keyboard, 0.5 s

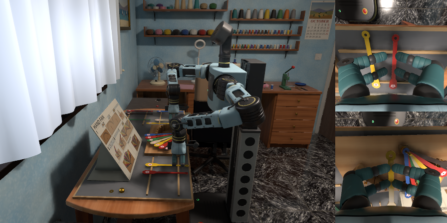R 41 566 1387, 0 99 -11, -4 -11 -99, 1, tips 19 -9 108, 19 9 108, -19 9 108, -19 -9 108. L 53 612 992, 0 100 1, -3 1 -100, 13, tips 19 15 109, 19 -14 109, -19 -15 109, -19 14 109. Base. Camera 662, 0 32 95, 100 -1 0

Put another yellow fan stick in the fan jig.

R> a2 f8 s19 x1 L> f1 s2
